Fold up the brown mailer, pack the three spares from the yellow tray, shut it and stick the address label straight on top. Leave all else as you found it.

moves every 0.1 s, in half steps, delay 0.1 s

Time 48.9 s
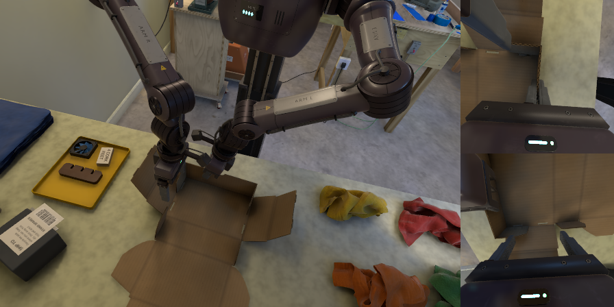C547 R478657362500600500473500404094e441549413 L500671384470595508527500596003e583565366

R477504414
R484526436
R489548463
R495570490
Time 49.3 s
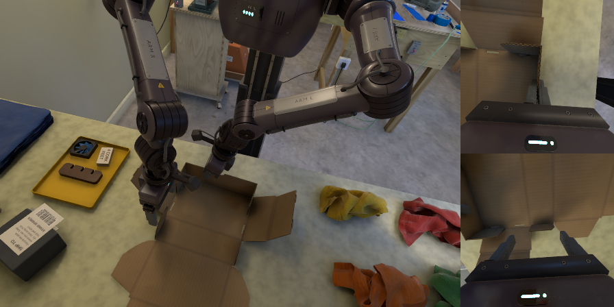C547 R473658344500600500474500403094e454553407 L500671384470595508527500596003e583565366

R501578510
R504556522
R504526524
R502500528
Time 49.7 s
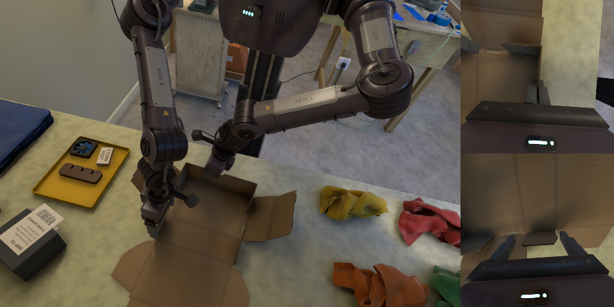C547 R473673344500600500474500403094e460563407 L500671384470595508527500596003e583565366

R499484532
R503474536
R508470541 L504522496498496500500
R512470545
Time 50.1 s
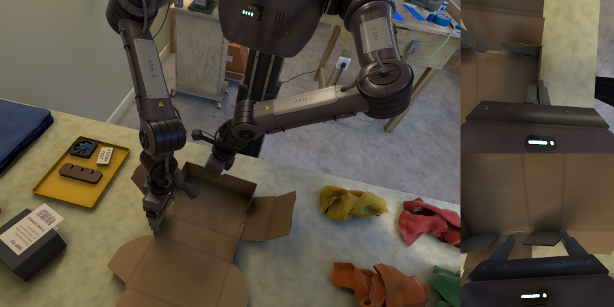C547 R473670349499600498474498404096e452559409 L500671384470595510528499596003e583565366

R514474549
R515480554
R517486556
R517494556
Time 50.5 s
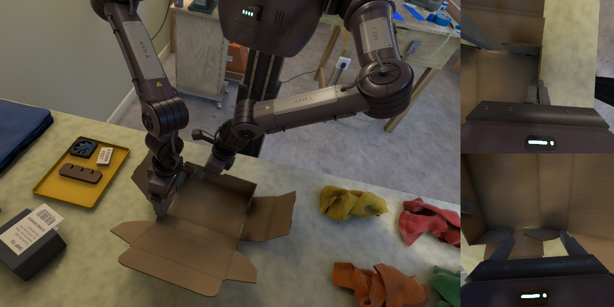C547 R475664357499600497473497404095e443554412 L500671385470595510528499596003e583565366

R517502554
R516506548
R513510539504498498485
R508512527
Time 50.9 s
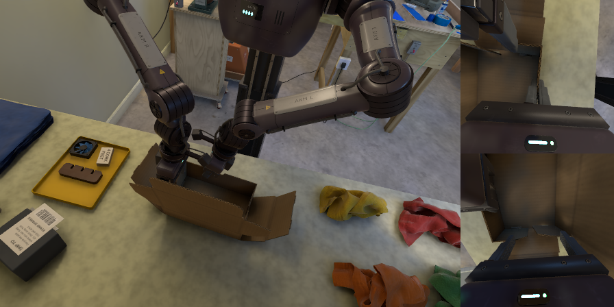C547 R479662367499600498473498404094e438553416 L500671385470595509528499596003e583565366

R503512514504500498476
R501514512
R500514504
hold
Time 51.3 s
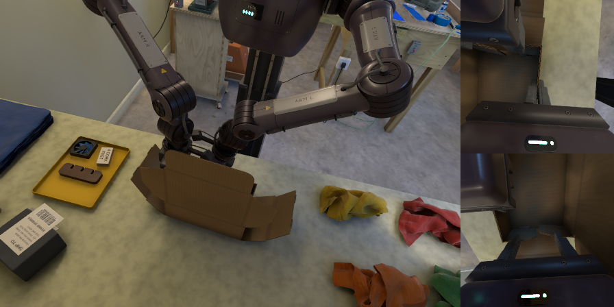C547 R480663370500600499474499404071e438554416 L500671384470595509527499596003e583565366

hold
L500500500500500500500
hold
hold
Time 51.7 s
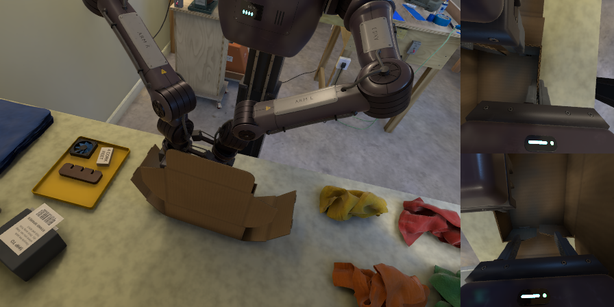C547 R480663370500600500474500403070e438554416 L500671384470595510527499596003e583565366

hold
L500498502500500500500
hold
hold
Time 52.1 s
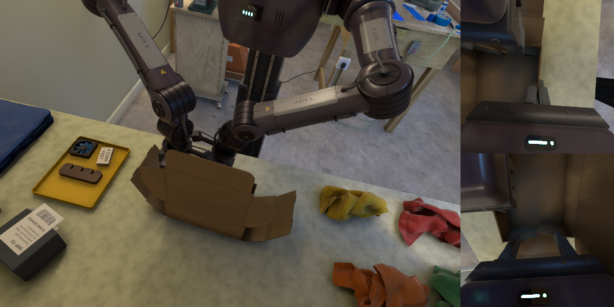C547 R480663370500600500474500403070e438554416 L499671384470595510527498596003e583565366

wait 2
R500516504 L500498502498500500527
R500518504 L502496502
L508480501496498500500
L518458500498496500540
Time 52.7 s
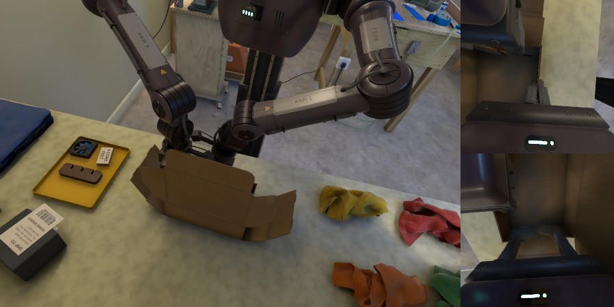C547 R480663370500600500474500403070e438554416 L500671384471595510527499596003e583565366

L540430500504490502540
R495518506 L568428498510480503540
L590448500518470504500e615470512
L608474501526462504500e632482530
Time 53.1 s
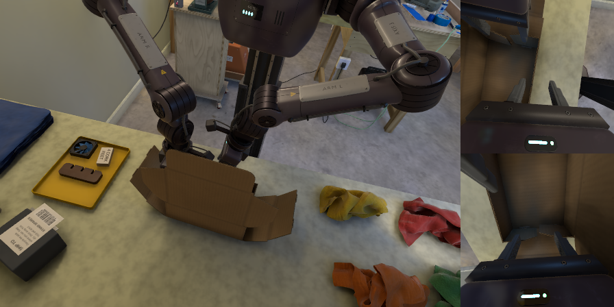C547 R480663370501600500474500403070e438554416 L511657383468594510516494599056e596559365

L616488502528458504500
L616494500528458504500
L613504492528458502500
L612516484526458502500
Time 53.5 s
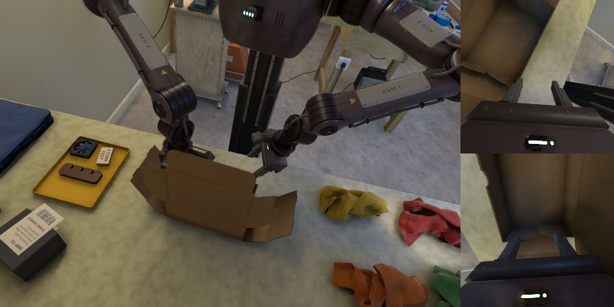C547 R480663369500600500474500403069e438554416 L537654383461590518485474595060e626556374

L610520480526458502500e580490573
L610522480526458502500e562490568
L609522475526458504500e551494563
L603524473528458504500e536494549
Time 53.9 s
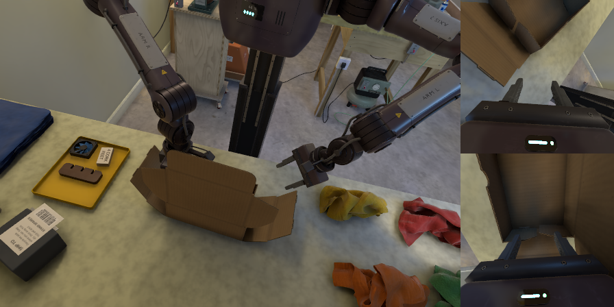C547 R480663369500600500474500404069e438554416 L561659377452585522457456579060e645554391

L573524450528456502500
L533524421530452503500
L492526403530454503500
L467522397526458504500
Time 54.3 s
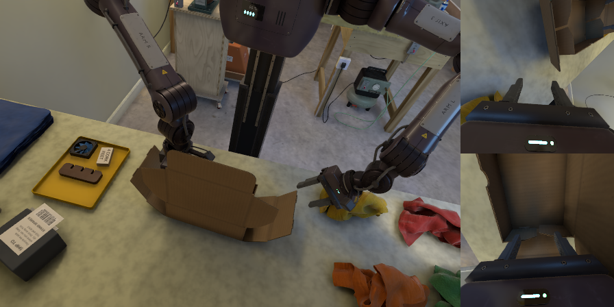C547 R480663369500600500474500404069e438554416 L575664364442579522436440547060e648555395

L462518410522464504500
L472514433516472501500
L483506464508484501500
L493500489
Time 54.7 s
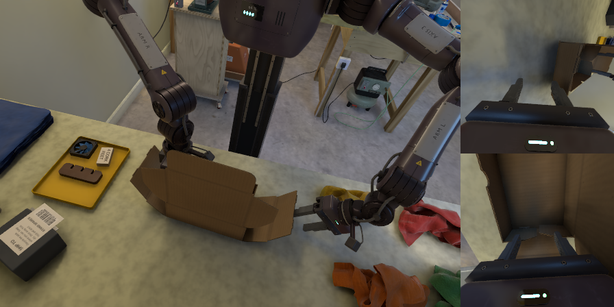C547 R480663369501600500474500404070e437554416 L568668346435574519429433521060e638562385

hold
hold
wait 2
L496498502
hold
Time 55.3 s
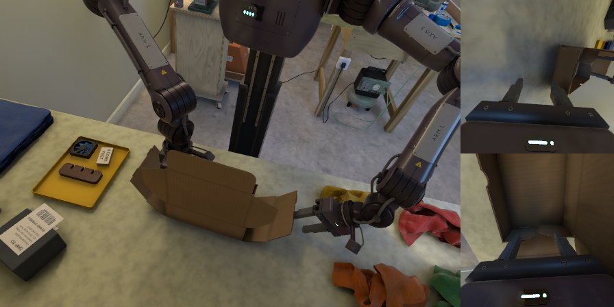C547 R480663369500600500474500404070e438554416 L567668345435574518429433521060e638562385

hold
hold
L469490505
L439478511500498498500e491494491
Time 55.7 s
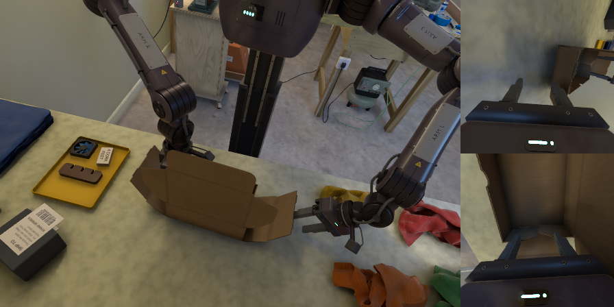C547 R480663369500600500474500404069e438554416 L567668346435574518429433520060e638562385

L416466517e489492489
L406458524e485494485
L399462527e478498480
L399474529
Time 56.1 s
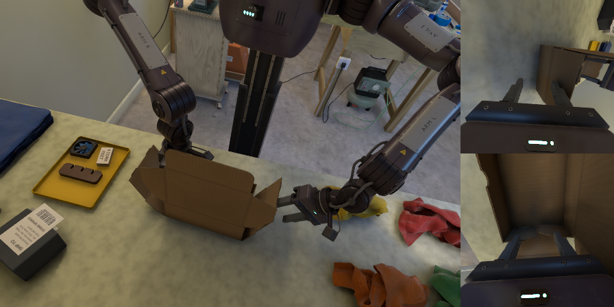C547 R479663370500600500474500404069e437554416 L549660349436575518428433520058e636561383

L407498528
L420516525
L444518521
L484508505
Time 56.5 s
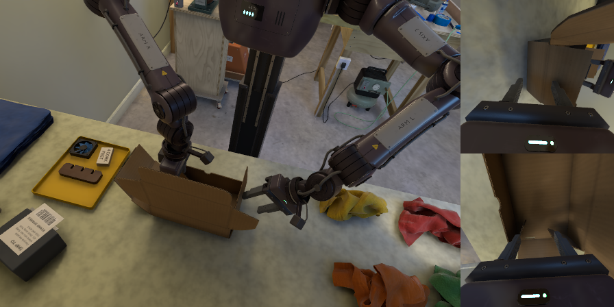C547 R479664370499600502475502403070e438554416 L531661355436574518428433520060e629564378

hold
hold
hold
hold
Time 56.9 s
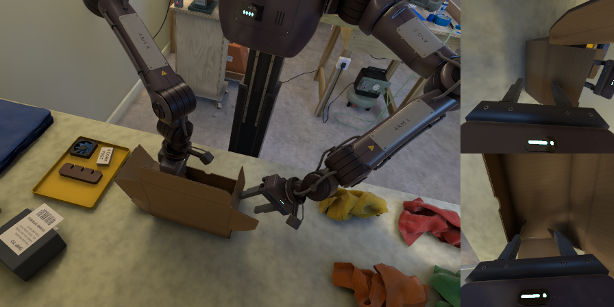C547 R479664370500600501474501403070e438554416 L531661355435574518428433520060e628565377

L486480501500498500500
L474462500498496500500
L462472503494494495500
L457496506489492491500
